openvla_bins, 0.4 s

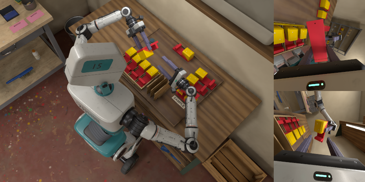R 153 -174 1437, -62 -70 36, 27 -62 -74, 69. L 58 -255 1458, 47 87 13, 62 -22 -75, 55. Base. Camera 1458, -2 -44 -90

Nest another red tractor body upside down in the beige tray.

165 132 146 98 169 100 164 115 148 146 181 114 151 90 128 128 128
